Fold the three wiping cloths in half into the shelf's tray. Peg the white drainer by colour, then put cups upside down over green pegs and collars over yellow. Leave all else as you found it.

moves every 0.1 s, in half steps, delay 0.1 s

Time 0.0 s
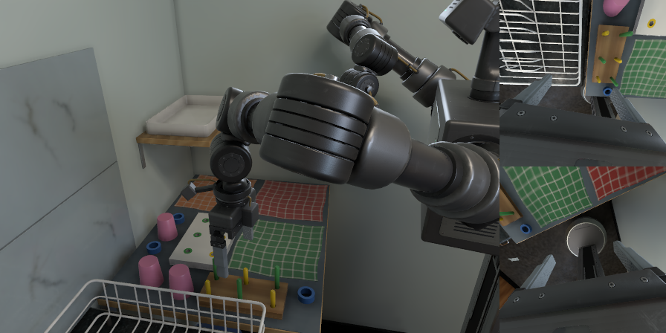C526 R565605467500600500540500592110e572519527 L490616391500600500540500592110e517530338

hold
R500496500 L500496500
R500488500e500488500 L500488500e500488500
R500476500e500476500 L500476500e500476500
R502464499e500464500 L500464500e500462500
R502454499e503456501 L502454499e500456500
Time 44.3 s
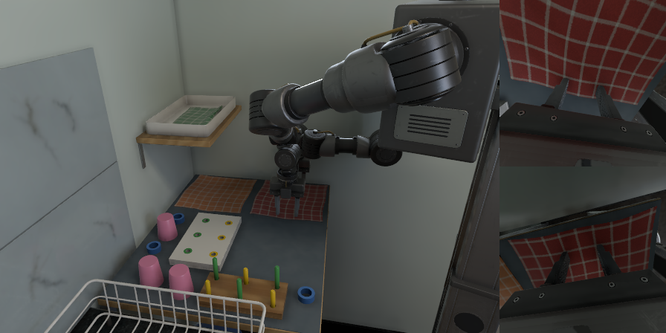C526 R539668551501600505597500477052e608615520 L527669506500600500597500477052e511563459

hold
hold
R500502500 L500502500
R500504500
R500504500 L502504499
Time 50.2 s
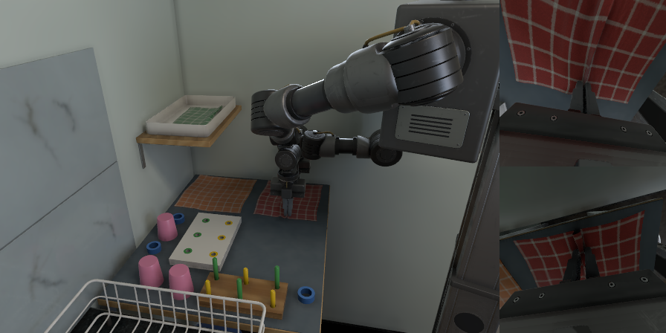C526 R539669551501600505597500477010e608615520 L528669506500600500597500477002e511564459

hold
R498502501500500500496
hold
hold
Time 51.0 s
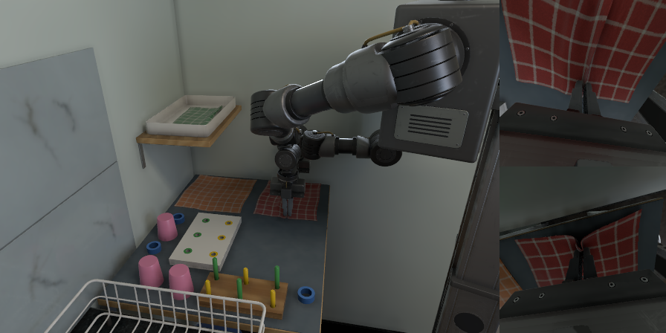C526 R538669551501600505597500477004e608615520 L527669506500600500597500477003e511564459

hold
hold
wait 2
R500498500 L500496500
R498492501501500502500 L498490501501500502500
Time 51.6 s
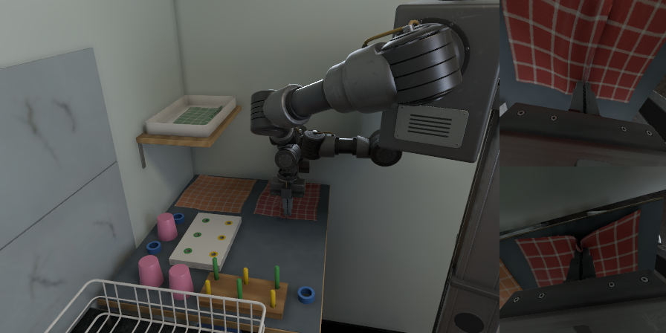C526 R538669551501600505597500477002e608615520 L527669506500600500597500477002e511564459

R498480501500500504500 L497480499502500504500
R497468499501500506500 L497470497502500505500
R497454497502500510500 L496456495502500510500
R494444496501500513500 L494446496503500512500
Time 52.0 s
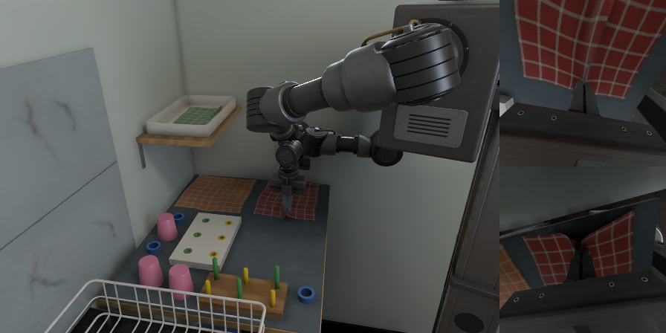C526 R538665550498600505597503477002e609615521 L527664506497600501597503477002e509562459

R494434496500500515500 L495434498505500515500
R494428496500500515500 L492428497505500515500
R491424495503498516500 L492424497504500518500e487444510
R489422494504498518500 L489422494504500518500e491442513
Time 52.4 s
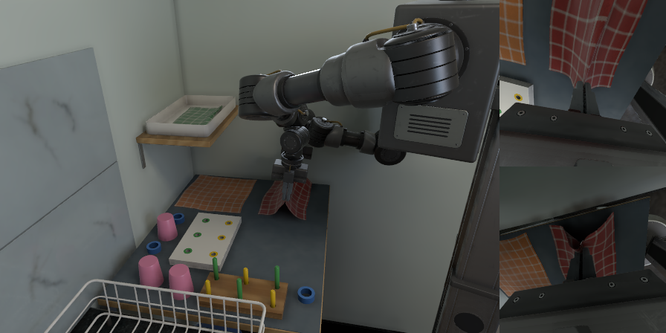C526 R537651550487599506596514477002e612616523 L525651505487599505596513477002e505554458

R486424493501500517500 L487424495504500518500e492442512
R481424493502500519500 L481424493506500517500e492432512
R472422491503500521500 L474424492505500520500e503414521
R464420488504500524500 L464420488504500524500e512396525
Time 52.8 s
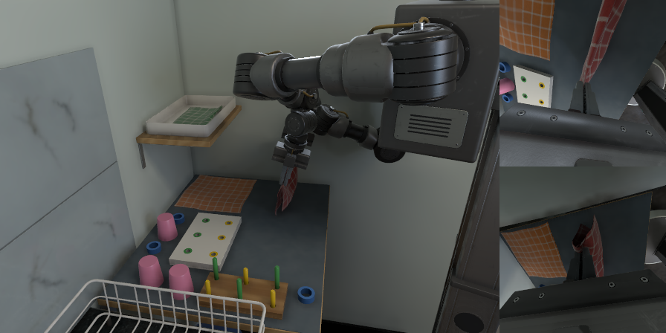C526 R533636548475596508594526478002e613615527 L522636504475597508594526478002e503542461

R454418486504500529500 L454418486504500529500e515402524
R446414483506498532500 L446414483506500532500e522398519
R438410480507498534500 L440412479506498532500e524406515
R437412478506498532500 L437412478506498532500e533402514
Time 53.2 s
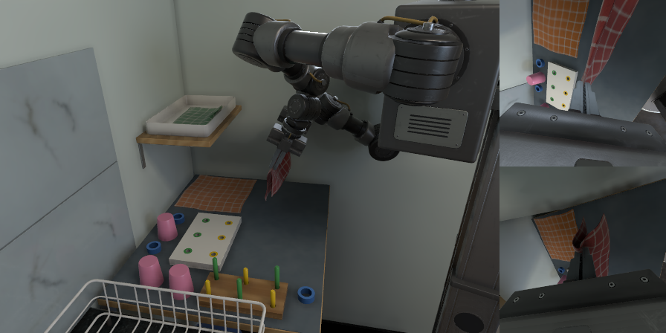C526 R524619546457589511587545479002e609614528 L513619501457589512587545479002e505522465

R436410481507500534500 L436410481504498533500e533412509
R442410483508500532500 L440410483504500533500e531422506
R446406483506500528500 L445406485504500529500e532414499
R450406486504500523500 L450406486505500522500e525412487
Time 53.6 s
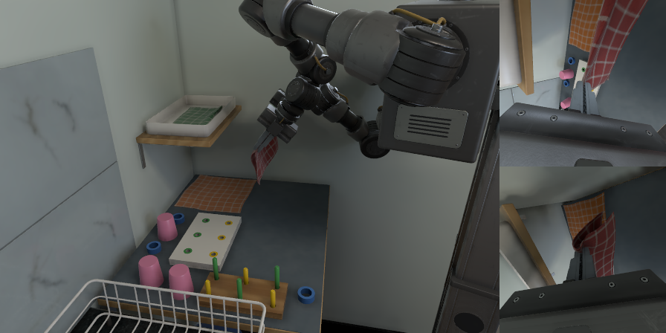C526 R512601542439577515575563482002e601611528 L501601497438577515575563482002e510504466

R454406486505500520500 L454406486504500518500e516420477
R455402488504500518500 L454402486504498518500e512426473
R456404489504498518500 L456404489504500518500e531418477
R456404491504498518500 L455404492504500518500e532420474
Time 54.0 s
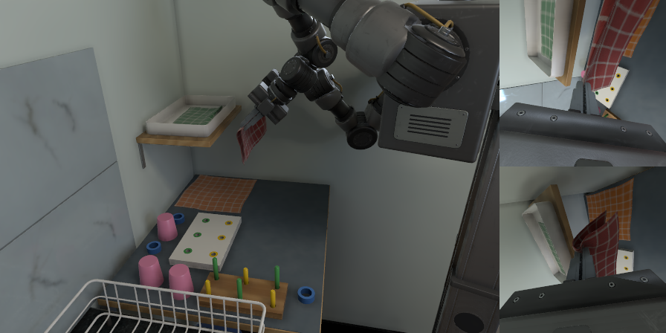C526 R503582539429568517566573484002e591605533 L492582495429568517566573484002e514488462

R456408496505500515500 L457408498503500516500
R455410503504502514500 L454410501504500514500
R451418509504502509500 L451418509504502509500
R447420513503502507500 L447420513504502505500
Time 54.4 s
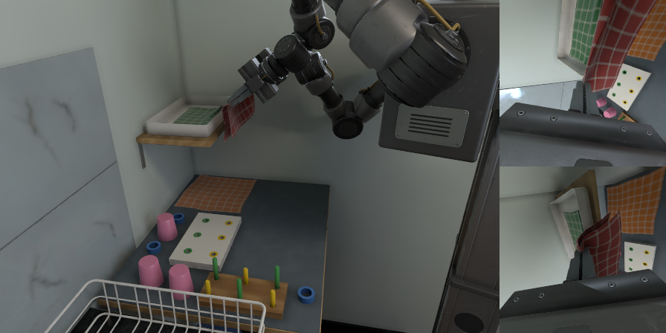C526 R494564539423560519559580486002e579596535 L483564495422560519559580486002e518474456

R443428519503504503500 L443430519503502503500
R438436524503504503500 L438436524503504503500e478474453
R434452530504504500500 L432452529503506501500e467492456
R433468531503504497500 L431466531503506497500e454506457
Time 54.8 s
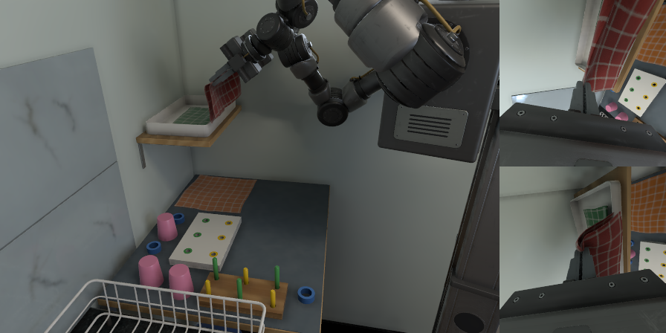C526 R482551543422559522557581487002e566584535 L471551499422558522557581486002e513467446

R429484532501506493500 L426484531503506492500
R425494532503506492500 L425494532505506491500
R426504531503506492500 L426504529503506492500e446540474
R430506530503506492500 L429508528503506492500e449546479
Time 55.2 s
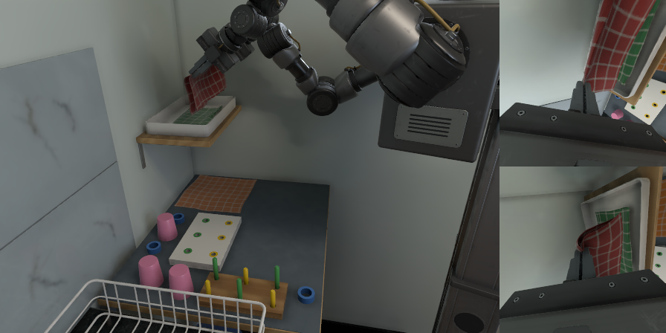C526 R470548549425562525560579486002e557574532 L459548504425562525560579486002e504469438

R435510527502504495500 L435512525501504493500
R439512521502502495500 L440512523502504495500
R443516519501502497500 L443516519503502497500
R444516517501504497500 L444516517503502497500
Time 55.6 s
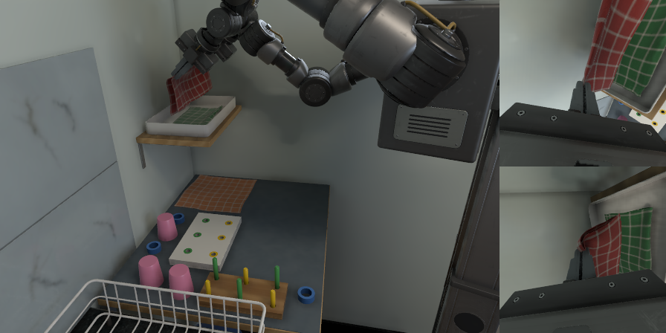C526 R455550554430565528564575485002e551565528 L444550510429565528564576485002e496477435

R445518514501504497500 L445520514502502495500e472544497
R447518513502502495500 L449520512e474544496
R455518512 L456518509501502497500
R465516509501502497500 L464512508501502497500
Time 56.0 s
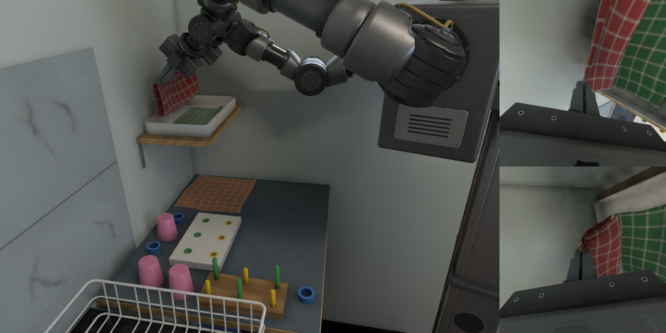C526 R445553557432567529566574484002e546556524 L434553512432567529566574485002e491485435

R478510505 L478506505
R489504505 L488504503
R496502502 L496502502
hold
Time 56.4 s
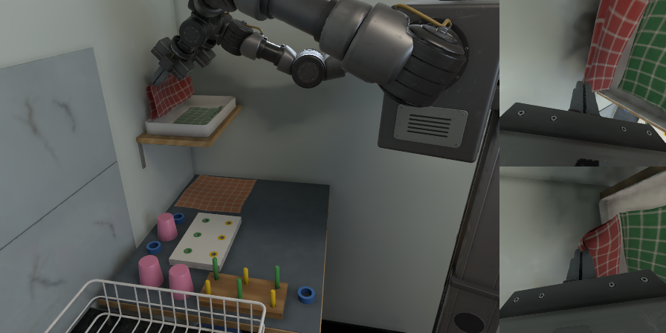C526 R439555558433568530566573484002e544550523 L428555513433568530567573484002e490489436

hold
hold
hold
hold
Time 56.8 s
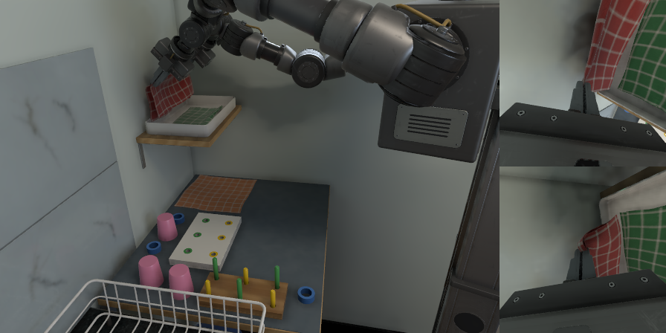C526 R439555558433568530566573484002e544549523 L428555514433568530566573484002e490489436

hold
hold
hold
hold
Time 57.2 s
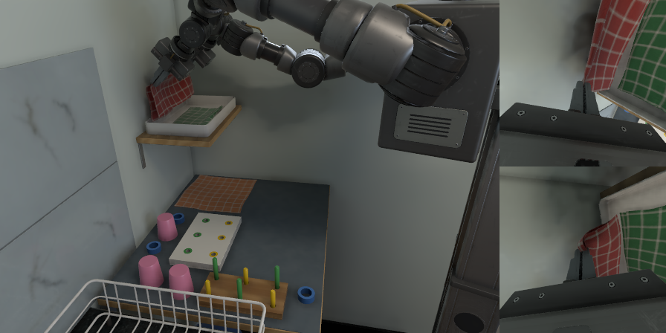C526 R439555558433568530566573484002e544549523 L428555514433568530566573484002e490489436

hold
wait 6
R500502500 L502502499
R502504499 L502504499
R504510498 L504510498
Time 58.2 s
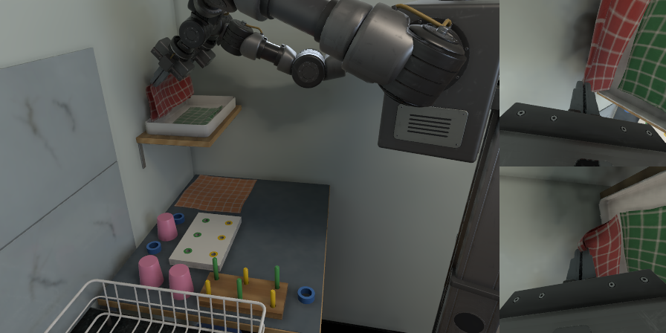C526 R439555558433568530566573484002e544549523 L428555514433568530566573484002e490489436

R505516498501500497500 L504516498499500498500
R507522497 L507522497
R509526496 L511524495501500497500
R515528495498500496500 L517526494500500496500
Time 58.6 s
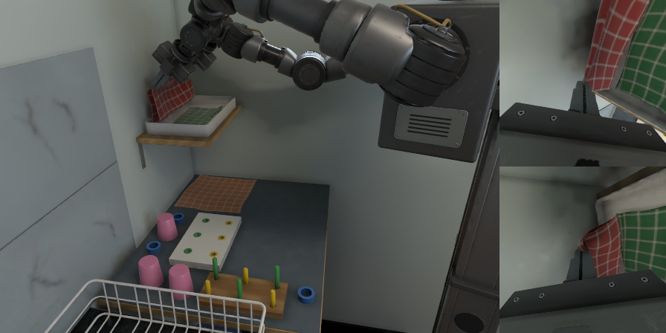C526 R440558557433568530567572484002e544552523 L429558513433568530567572484002e489491436

R524526494 L524526494
R528522494499500494500 L527524492498500495500
R530522493 L530520493
R528520494498500495500 L528518494498500495500
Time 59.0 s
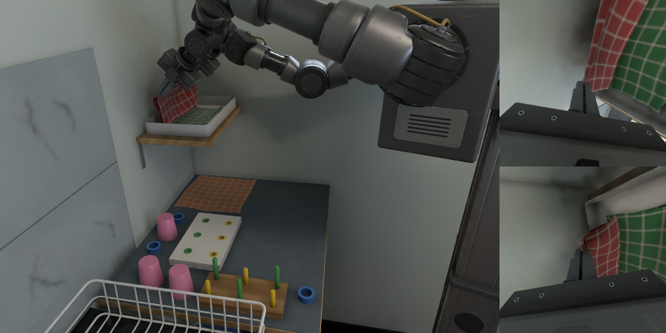C526 R444563556435570530569571484002e546558523 L433563512435570530569571484002e488492435

R530522493498500495500 L530520493499500494500
R528520494499500494500 L530522493499500494500
R528524494499500494500 L527522492500500496500
R527524492 L527524492498500495500
